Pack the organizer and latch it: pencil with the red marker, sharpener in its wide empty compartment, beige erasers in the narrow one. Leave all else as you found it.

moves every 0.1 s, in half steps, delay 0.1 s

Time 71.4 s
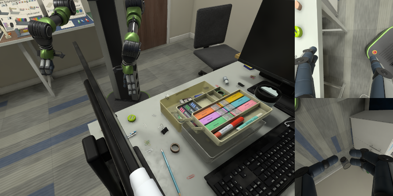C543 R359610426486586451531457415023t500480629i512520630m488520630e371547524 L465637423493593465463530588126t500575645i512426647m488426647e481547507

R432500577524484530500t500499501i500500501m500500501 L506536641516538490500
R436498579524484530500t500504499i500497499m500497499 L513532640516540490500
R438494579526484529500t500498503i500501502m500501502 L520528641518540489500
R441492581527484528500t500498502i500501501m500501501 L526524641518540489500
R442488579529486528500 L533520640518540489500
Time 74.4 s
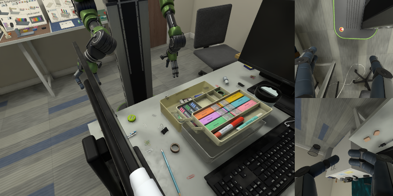C543 R424606385473588462592512463019t500481629i512518630m488518630e422543474 L535649481499600494471505596126t500575645i512426647m488426647e528536532

B529540566
B526535558
B522530549
B518524540
B514517530
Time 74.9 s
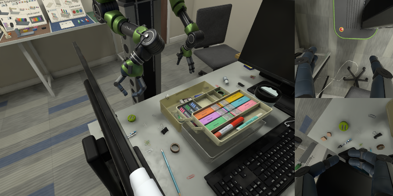C543 R479606369484588456599512487019t500481629i512518630m488518630e451543456 L562649491501600494447505585126t500575645i512426647m488426647e540536537

B509510518
B503504507
hold
hold
hold
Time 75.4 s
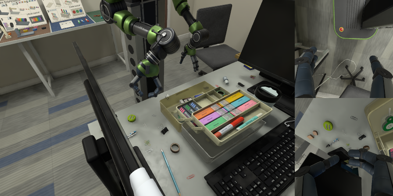C543 R492606368487588455599512493019t500481629i512518630m488518630e459543453 L567649494501600494442505582126t500575645i512426647m488426647e543536539

hold
hold
R513512471499494502500
R525526441498488504500
R537538409499482508500
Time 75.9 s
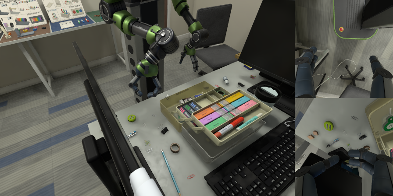C543 R492606367487588455599512494019t500481629i512518630m488518630e459543453 L567649494501600494442506582126t500575645i512426647m488426647e543536539

R546544389498480510500
R550546380498478510500
R551548378496476509500
R550554380496476509500
R546560385495476511500
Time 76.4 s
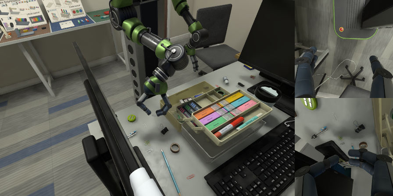C543 R501615347488587452598517507019t500481629i512518630m488518630e473548439 L567649494501600494442506582126t500575645i512426647m488426647e543536539

R538568397496478509500
R528570414497480507500
R517552444498486505500
hold
hold
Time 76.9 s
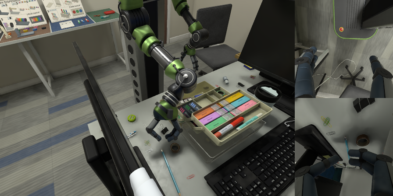C543 R508628327490585449595524520019t500481629i512518630m488518630e485548423 L567649494501600494442505582126t500575645i512426647m488426647e543536539

hold
R499500502
hold
hold
R500504489514498493500
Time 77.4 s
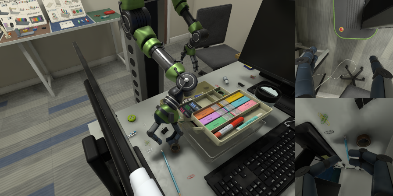C543 R509629326490585448595524521019t500481629i512518630m488518630e486548422 L567649494501600494442506582126t500575645i512426647m488426647e543536539

R503510479527498488500
R505512469539498482500
R504514467543498482500
R505514465546498481500
R505518465546496481500
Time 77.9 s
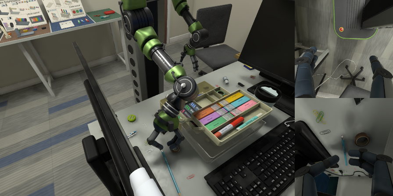C543 R509631322497593463596514526019t500481629i512518630m488518630e489547416 L567649494501600494442506582126t500575645i512426647m488426647e543536539

R504524462544496480500
R504532462541496481500
R500542465530498487500
R500550471519500491500
R497550481
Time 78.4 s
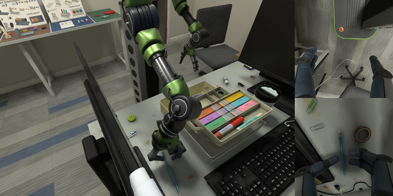C543 R511638315509599493595493529019t500481629i512518630m488518630e494541396 L567649494501600494442505582126t500575645i512426647m488426647e543536539

R497542488
R497526497
hold
R501508503500500500500
Rt500498502
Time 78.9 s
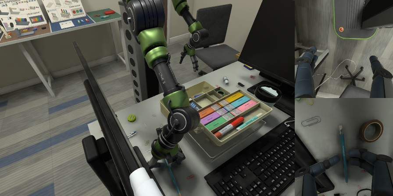C543 R510644313510599495596492528018t500483628i512518630m488518630e498535384 L567649494501600494442506582126t500575645i512426647m488426647e543536539

R501506503t500497503
hold
Rt500502502i500495500m500495500
hold
R500506504t500503502i500495500m500495500
Rt500503502i500495500m500495500
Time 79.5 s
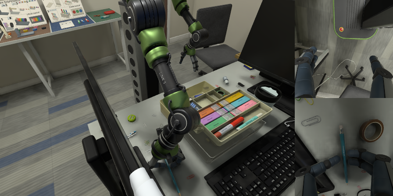C543 R510644312510599496596492528013t500485628i512515631m488515631e498534383 L567649494501600494442506582126t500575645i512426647m488426647e543536539

Rt500502502i500495500m500495500
Rt500502502i500495500m500495500
Rt500502502i500495500m500495500
Rt500500502i500498500m500495500
Rt500499501i500499499m500499499
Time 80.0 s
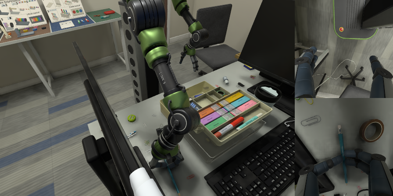C543 R510644312510599496596492528001t500490628i512508631m488508631e498534383 L567649494501600494442506582126t500575645i512426647m488426647e543536539

Rt500501499i500498498m500499498
R500500504
R500490504t500502500i500497499m500498499
R500480504
R501470503
R501458507495504496500
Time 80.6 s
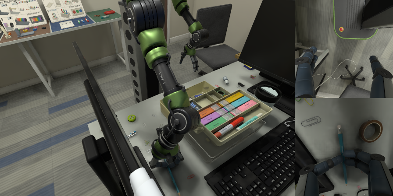C543 R511644313510599496596491528001t500490628i512508630m488508630e497535385 L567649493501600494442505582126t500575645i512426647m488426647e543536539

R505438518490512489500
R508420530482522481500
R512404541478530475500t500503499
R516394547478534470500
R520390548479536469500
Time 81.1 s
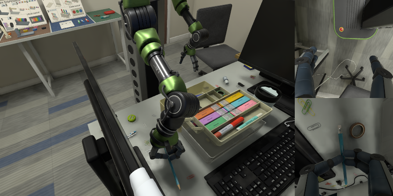C543 R512632316517598487597486520000t500490628i512507630m488507630e491543402 L567649494501600494442505582126t500575645i512426647m488426647e543536539

R526390549480536467500
R532390550480538467500
R541390549483538466500
R552392550487538466500
R565396549490540465500
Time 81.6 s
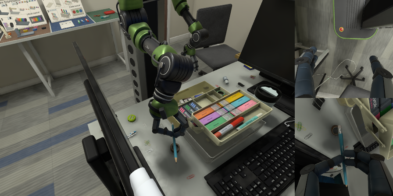C543 R517610325532589468594466499000t500491628i512507631m488507631e484548422 L567649494501600494442505582126t500575645i512426647m488426647e543536539

R580402547493540466500
R595412543495542467500
R611422537500542467500
R624438532505544469500
R635454526508544473500
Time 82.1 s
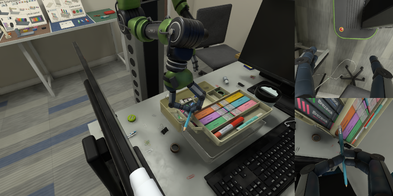C543 R533591333540579453581446477000t500491628i512507631m488507631e481548428 L567649494501600494442506582126t500575645i512426647m488426647e543536539

R644472521513546477500
R646490518517546481500
R646506513522546486500
R638524510526546492500
R628538508528544497500
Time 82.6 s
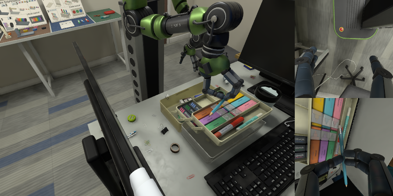C543 R560586337535577448561438450000t500491628i512507631m488507631e492547418 L567649494501600494442506582126t500575645i512426647m488426647e543536539

R613552507528542502500
R586550508524534504500
R552534506516522503500
R523516504
hold
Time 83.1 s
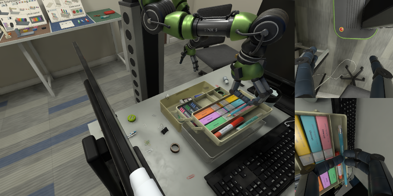C543 R581595339521586453544449426000t500491628i512507631m488507631e510540406 L567649494501600494442505582126t500575645i512426647m488426647e543536539

hold
hold
hold
hold
R502508496513500506500
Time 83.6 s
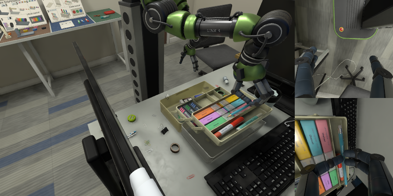C543 R582596339521587454543450425000t500491628i512507631m488507631e511540405 L567649494501600494442505582126t500575645i512426647m488426647e543536539

R503516493525502513500
R506524487534502518500
R507526485537502521500t500503498
R507528484539502520500
R507528485537502519500
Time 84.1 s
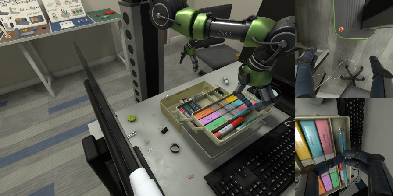C543 R583599338513594467546465418000t500491628i512507631m488508631e518534397 L567649494501600494442505582126t500575645i512426647m488426647e543536539

R504528491528502515500
R500526496520500509500t500502499i500499500m500498500
R497518501511500505500t500501500m500499500
R497508501t500499500i500501500m500501500
Rt500497500i500502499m500502499
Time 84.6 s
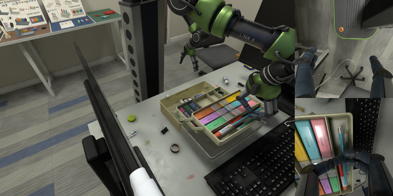C543 R584605336503599485548486413000t500492628i512508631m488508631e530520384 L567649494501600494442505582126t500575645i512426647m488426647e543536539

Rt500496500i500504499m500504499
Rt500495501i500506500m500506500
Rt500495501i500507500m500507500
Rt500496501
Rt500497501
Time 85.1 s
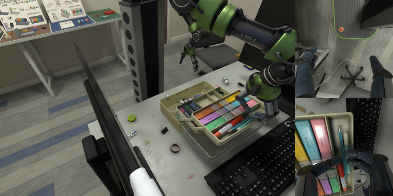C543 R584606336503599486548487413010t500486628i512513631m488513631e531519383 L567649494501600494442505582126t500575645i512426647m488426647e543536539

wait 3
Rt500499501
hold
R497498503t500498501
R494498504
hold
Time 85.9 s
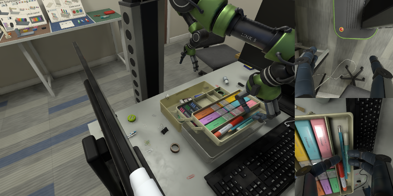C543 R584606336503599486548487413015t500484629i512516630m488516631e531519383 L567649494501600494442505582126t500575645i512426647m488426647e543536539

hold
hold
hold
R484492486492514494500t500497501
R469484473485526489500
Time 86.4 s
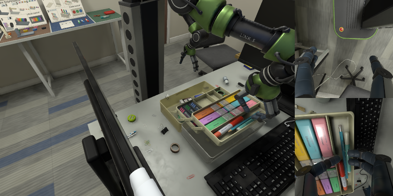C543 R584605336503599486548487413015t500484629i512516630m488516631e530520384 L567649494501600494442505582126t500575645i512426647m488426647e543536539

R450476464480536482500
R437470465479540479500t500496500i500504500m500504500
R425470471478540477500t500488500i500513500m500513500
R419470476478542475500t500485501i500516502m500516502
R410474486479540473500
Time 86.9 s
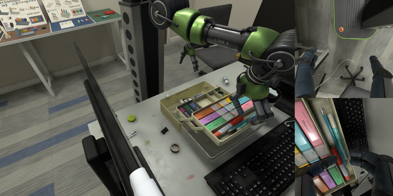C543 R574601329510596472523471407031t500475630i512523631m488523631e516532391 L567649494501600494442505582126t500575645i512426647m488426647e543536539

R404476494483540470500i500507501m500507501
R395480503485538469500t500498500
R389482511487538466500
R384486522490536465500
R379490531492534464500
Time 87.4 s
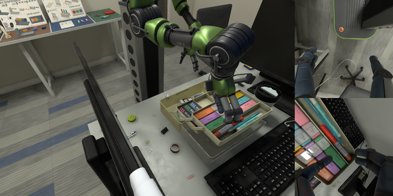C543 R554597328520589459491460409050t500466631i512533632m488533632e497544406 L567649494501600494442505582126t500575645i512426647m488426647e543536539

R374496542498534462500
R372500550500534461500
R371506558505534460500
R370510564506534463500
R369518570509534465500
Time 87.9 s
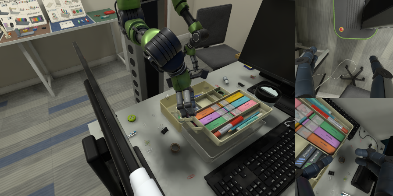C543 R530596336532582453460467415050t500466631i512533632m488533632e481548428 L567649494501600494442505582126t500575645i512426647m488426647e543536539

R371522576510534467500
R376530580513536471500
R380534582514538474500
R386542582514542480500
R390546582512546483500
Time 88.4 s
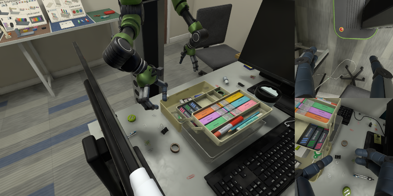C543 R504601351538578451435485426050t500466631i512533632m488533632e482547448 L567649494501600494442506582126t500575645i512426647m488426647e543536539

R397552581511548490500
R406556576509550495500
R416562569504552500500
R425564563501552503500
R436568554498552505500
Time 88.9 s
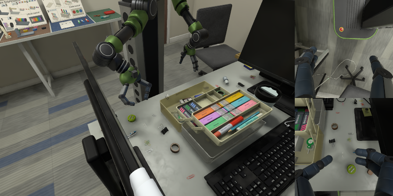C543 R486610364528579445415493447050t500466631i512533632m488533632e496543458 L567649494501600494442506582126t500575645i512426647m488426647e543536539

R444568545496552509500
R456572535493550510500
R464570526492548512500
R477550516493534510500
hold
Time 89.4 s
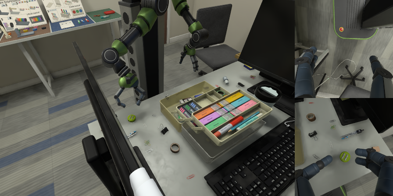C543 R474625372502577436402488483050t500466631i512533632m488533632e508539459 L567649494501600494442506582126t500575645i512426647m488426647e543536539

R495510502498508504500
hold
hold
hold
R501530487
R500556476
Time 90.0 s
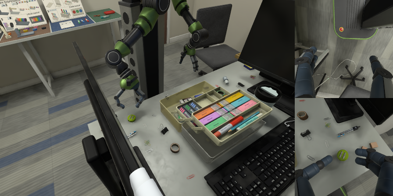C543 R473627373496576435402485488050t500466631i512533632m488533632e510539460 L567649494501600494442506582126t500575645i512426647m488426647e543536539

R501572470
R500568471
R500556480
R499542488
R500526496
